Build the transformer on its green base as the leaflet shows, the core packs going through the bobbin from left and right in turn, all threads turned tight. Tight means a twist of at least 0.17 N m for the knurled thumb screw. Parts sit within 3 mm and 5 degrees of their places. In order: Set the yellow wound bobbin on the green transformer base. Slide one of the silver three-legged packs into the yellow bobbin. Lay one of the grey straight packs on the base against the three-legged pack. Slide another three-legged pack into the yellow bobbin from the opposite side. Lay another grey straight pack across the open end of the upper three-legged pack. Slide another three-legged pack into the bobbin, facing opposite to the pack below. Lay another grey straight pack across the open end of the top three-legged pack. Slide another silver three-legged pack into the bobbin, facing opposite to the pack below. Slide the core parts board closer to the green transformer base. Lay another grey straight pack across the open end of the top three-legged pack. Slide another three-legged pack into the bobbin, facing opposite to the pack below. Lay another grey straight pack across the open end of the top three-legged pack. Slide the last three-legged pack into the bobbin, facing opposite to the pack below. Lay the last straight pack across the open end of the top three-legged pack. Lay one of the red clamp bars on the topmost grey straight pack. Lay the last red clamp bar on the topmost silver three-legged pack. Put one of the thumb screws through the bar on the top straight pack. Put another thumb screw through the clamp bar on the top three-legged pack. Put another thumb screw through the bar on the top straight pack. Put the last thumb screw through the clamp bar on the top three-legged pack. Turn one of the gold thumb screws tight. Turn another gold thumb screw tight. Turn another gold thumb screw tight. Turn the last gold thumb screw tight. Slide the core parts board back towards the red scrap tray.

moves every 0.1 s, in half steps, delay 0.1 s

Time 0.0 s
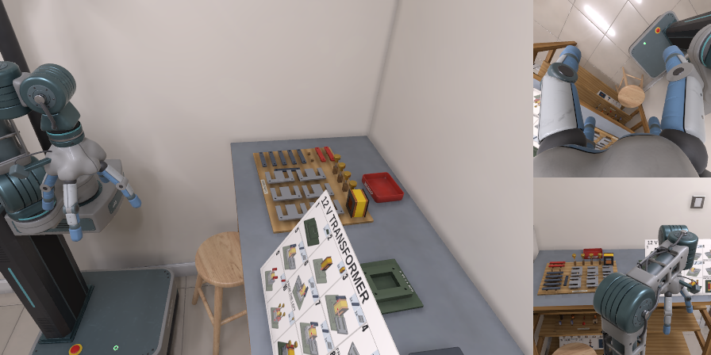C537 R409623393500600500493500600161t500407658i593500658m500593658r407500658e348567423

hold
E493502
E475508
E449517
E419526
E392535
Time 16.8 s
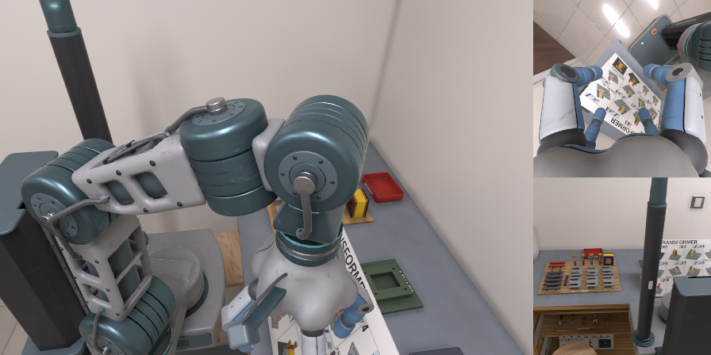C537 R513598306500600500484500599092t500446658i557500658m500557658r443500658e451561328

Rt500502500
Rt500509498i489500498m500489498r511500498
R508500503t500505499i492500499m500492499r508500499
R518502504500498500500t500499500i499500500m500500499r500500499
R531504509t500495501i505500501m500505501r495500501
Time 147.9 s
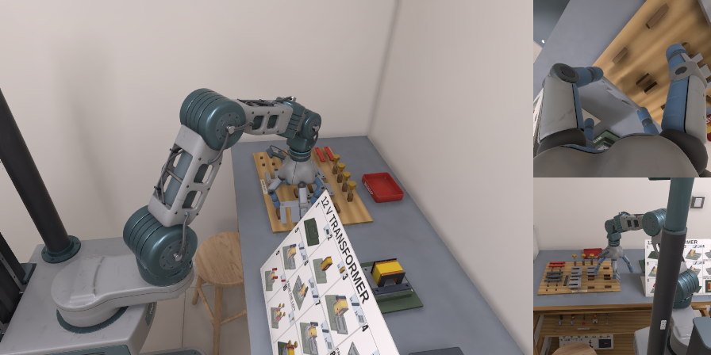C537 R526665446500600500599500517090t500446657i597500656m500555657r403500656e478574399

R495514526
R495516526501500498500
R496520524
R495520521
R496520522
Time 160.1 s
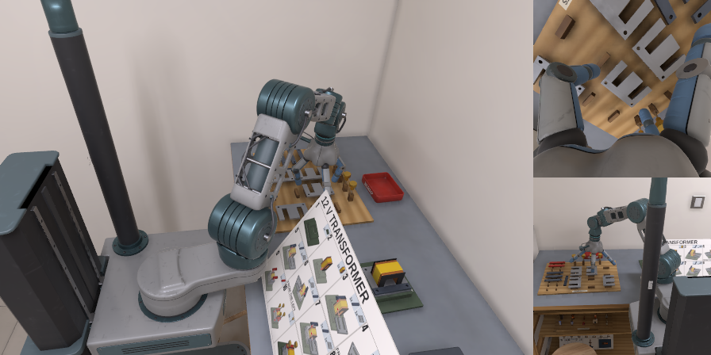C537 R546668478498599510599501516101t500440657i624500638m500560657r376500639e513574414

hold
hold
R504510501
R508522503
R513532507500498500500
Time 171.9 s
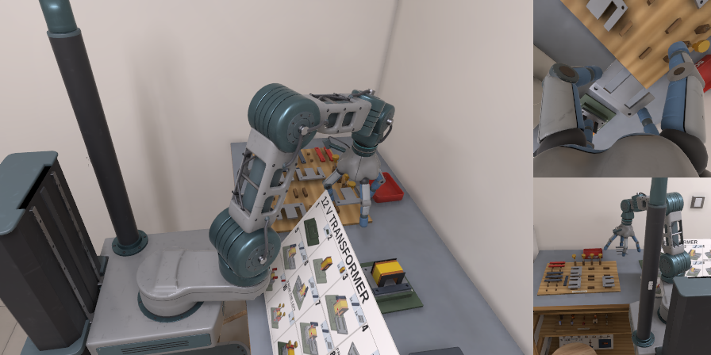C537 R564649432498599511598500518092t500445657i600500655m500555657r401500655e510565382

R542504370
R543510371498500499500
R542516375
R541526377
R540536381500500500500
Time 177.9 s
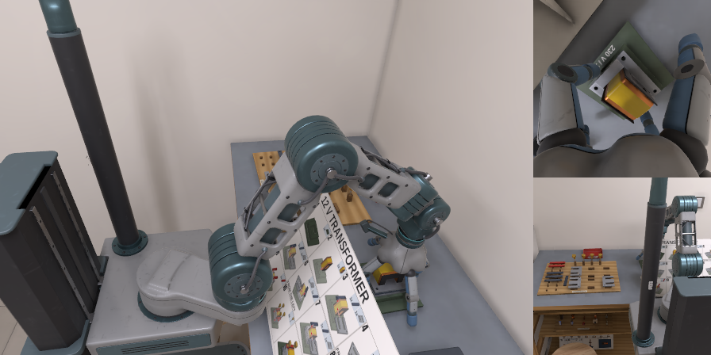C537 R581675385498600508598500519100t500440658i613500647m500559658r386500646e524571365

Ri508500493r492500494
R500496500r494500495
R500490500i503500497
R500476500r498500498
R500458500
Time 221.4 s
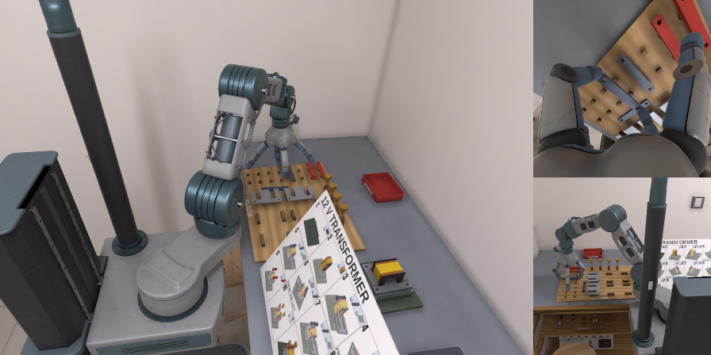C537 R517671504504600501517500401093t500445658i613500647m500556657r386500647e490576443

R529450447500520500500
R544462418499528502500
R553470398499534502500
R558476389499538502500
R561480388500540500500
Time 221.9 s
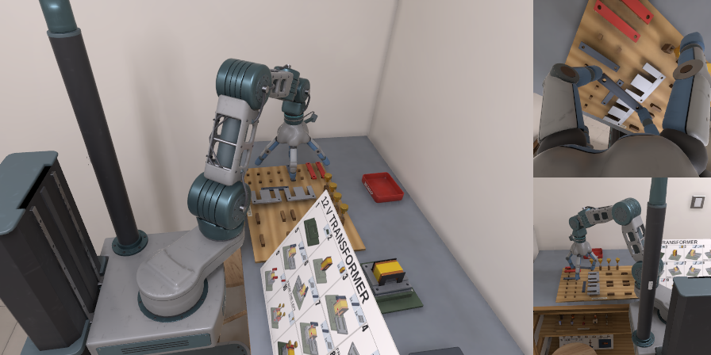C537 R529659482503600500490500400093t500445658i613500647m500556657r386500647e492567425

R561484388500540500500
R559488387497540501500
R559490387497540501500
R561492388497540501500
R561492388500540500500
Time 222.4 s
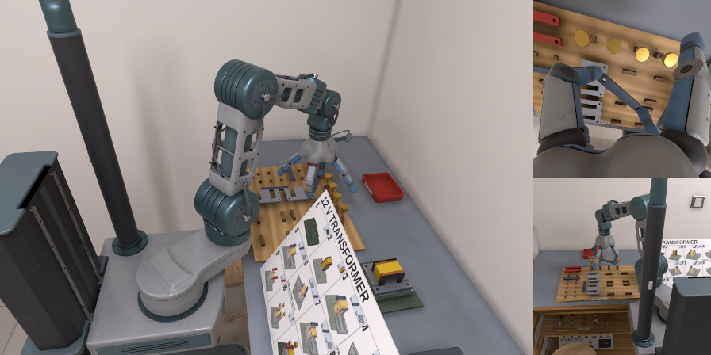C537 R543656455503600499458500409093t500445658i613500647m500556657r386500647e493564411

R560496385500540500500
R560498385498540499500
R561498388498540499500
R561500388498540499500
R559502387498540499500
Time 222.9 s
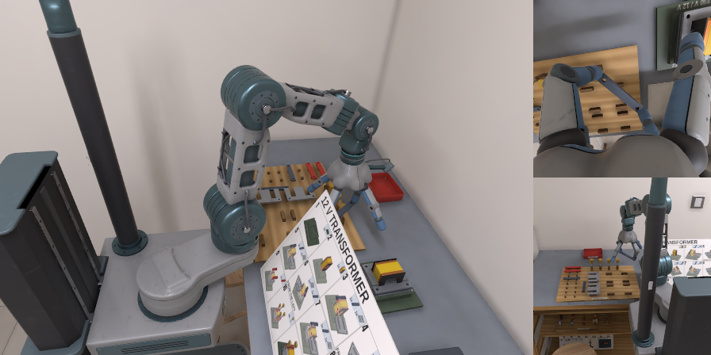C537 R559655425502600498428500431093t500445658i613500647m500556657r386500647e497563399

R559504387498540499500
R561506388500540500500
R558512389500538500500
R558514391499538497500
R551518404499534497500
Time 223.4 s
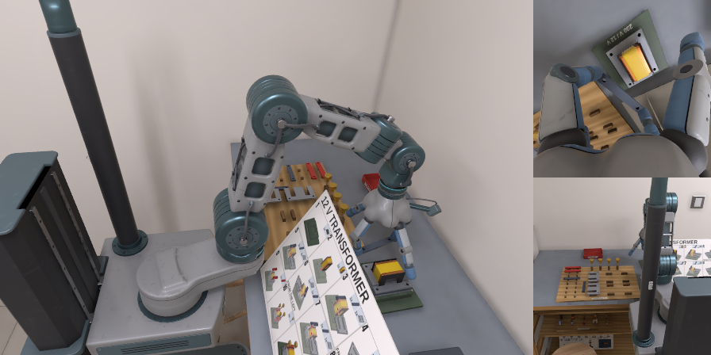C537 R575657395501600497408500461093t500445658i613500647m500556657r386500647e507564389

R543522420498528499500
R531530443498520499500
R518536468499510497500
R507536487499504497500
R501526496
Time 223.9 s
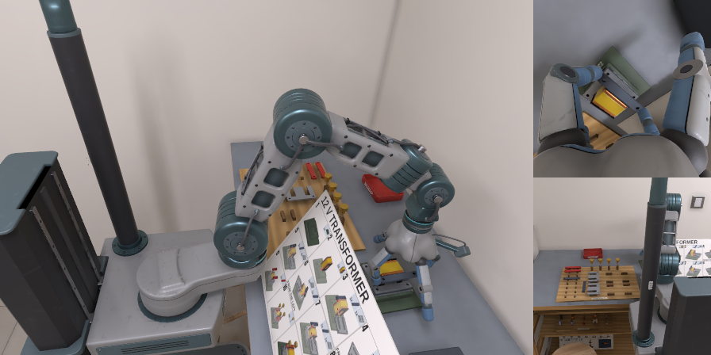C537 R583665379501600496402500479093t500445658i613500647m500556657r387500647e518567383

R500516500
R499508502500500500500
R499504502
hold
hold
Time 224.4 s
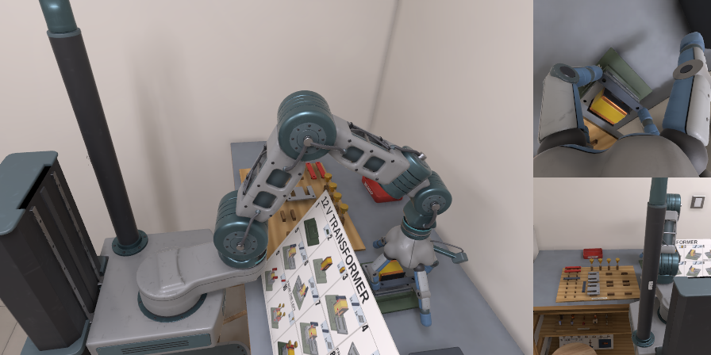C537 R584668379501600496402500480093t500445658i613500647m500556657r386500647e520568383

hold
R497506501499502497500
R496514505497502497500
R495518507495502496500
R496518505
R497514503
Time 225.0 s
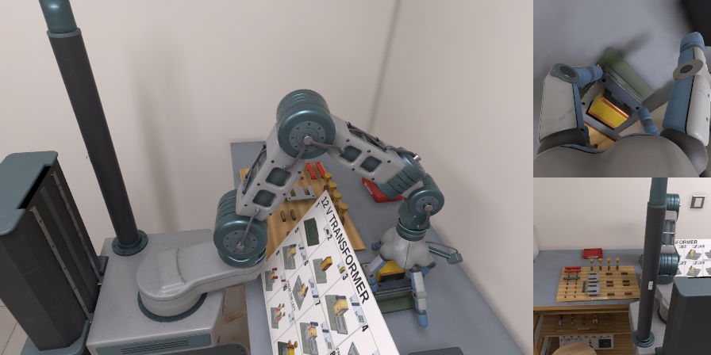C537 R583672380503600494402502481093t500445658i613500647m500556657r387500647e520568384

R499510504
hold
R499502502
hold
hold
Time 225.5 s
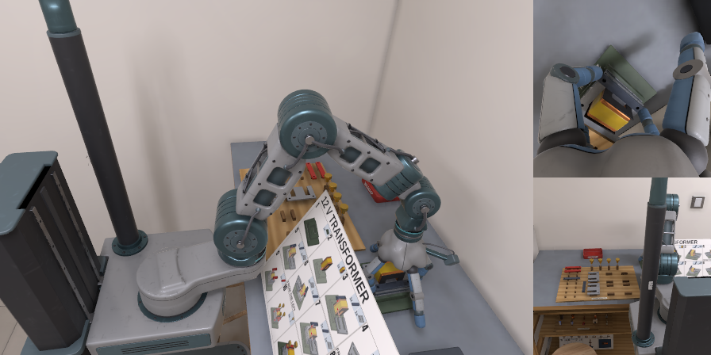C537 R583673381503600493402502481093t500445658i613500647m500556657r386500647e520568385

hold
Rt500502500m500498500
Rt500501500m500501500
Rt500498500m500502500
Rt500496500m500504500
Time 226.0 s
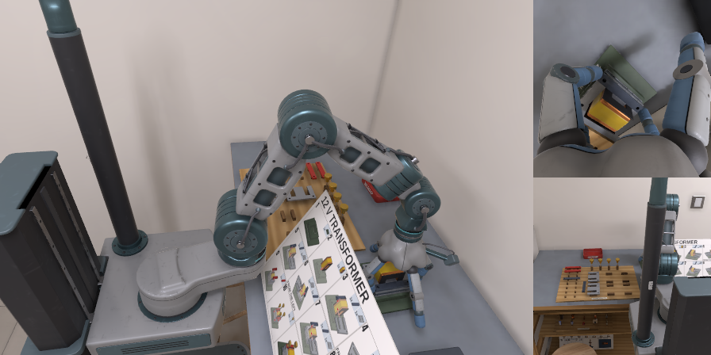C537 R583673381503600493402502481094t500445658i613500647m500557657r386500647e520568385

Rm500503500
Rt500497500i501500500m500502500r499500500
Ri506500496r495500496
Ri508500494r492500494
Ri507500494r493500494
Ri506500495r494500495
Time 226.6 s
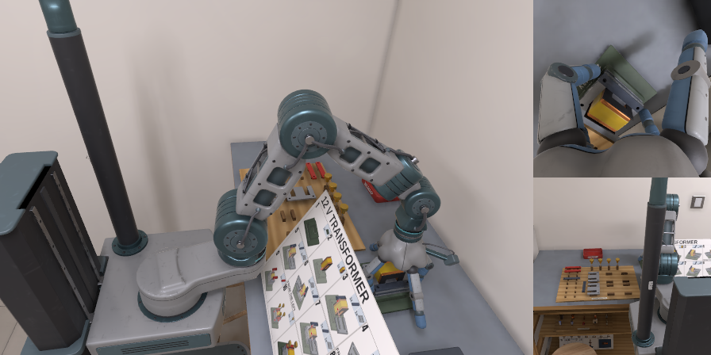C537 R583673381503600493402502481101t500440658i617500644m500560657r383500644e520568385

R500496500i504500496r496500496
R500490500
R500476500
R500456500i501500499
R492440510500490500500
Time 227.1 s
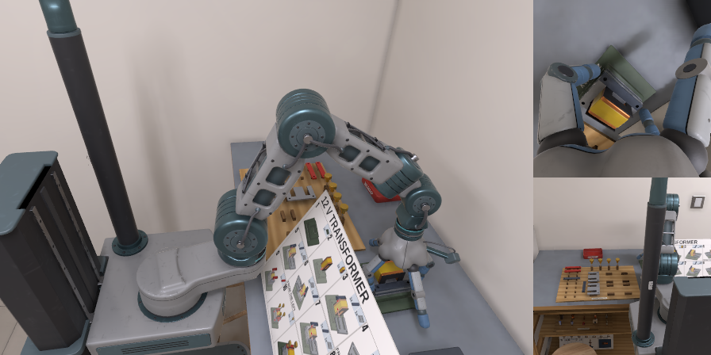C537 R583671381504600493402502481101t500440658i623500639m500560657r377500639e519568385

R479434522499476502500
R463438540501460504500e449482501
R451446555501446504500
R441454564502434505500
R436464573502428507500
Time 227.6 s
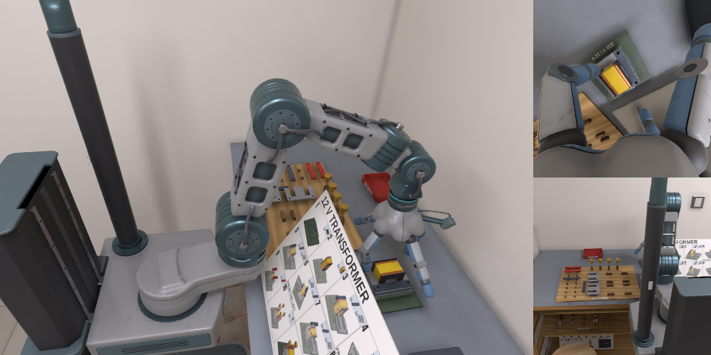C537 R576655388504600495411501455101t500440658i624500638m500560657r376500639e506563386

R434474574502426505500
R434480572502424505500
R434484574502424505500
R434488574503426503500
R434492574503426503500
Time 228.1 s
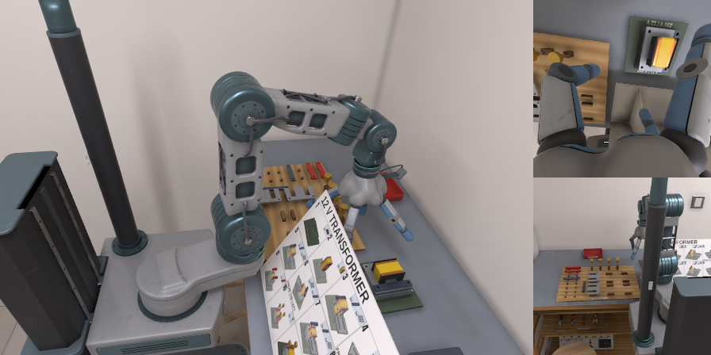C537 R558648408503600498459499409101t500440658i624500638m500560657r376500639e491562387

R434496572503424503500
R434498574504424501500
R434502574504424501500
R434504574504426501500
R435508575504426499500
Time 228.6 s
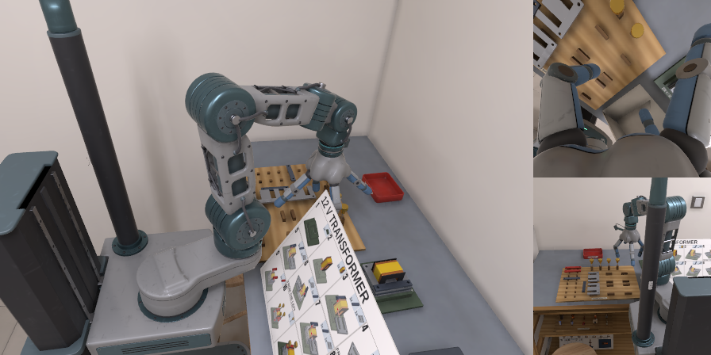C537 R540647428501600502528501404101t500440658i624500638m500560657r376500639e483562386

R436510573504426499500e500500500
R432512572504424499500
R434518572505424498500
R434522574505426498500
R436528573505428498500
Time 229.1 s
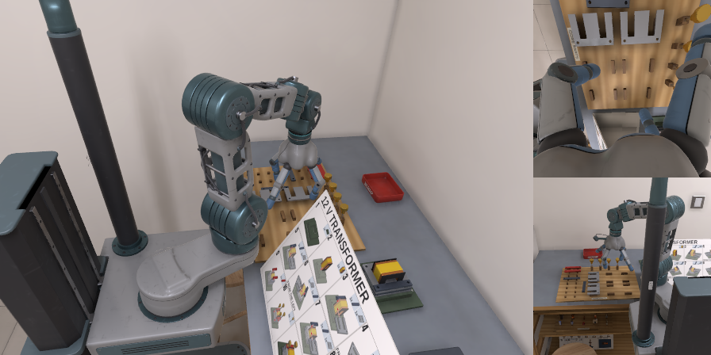C537 R523650447500600506583503445101t500440658i624500638m500560657r376500639e482562388

R439534570506430496500
R444542563506436496500
R452546553505446498500
R465548539503460497500
R476546526503474499500
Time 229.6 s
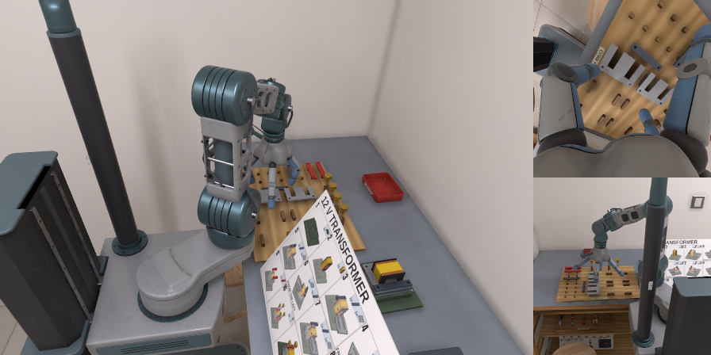C537 R507660465499600509600501502101t500440658i624500638m500560657r376500639e485562399

R486536514503486499500
R494524504502494501500
R498514499502498501500
R500508500
R502504501
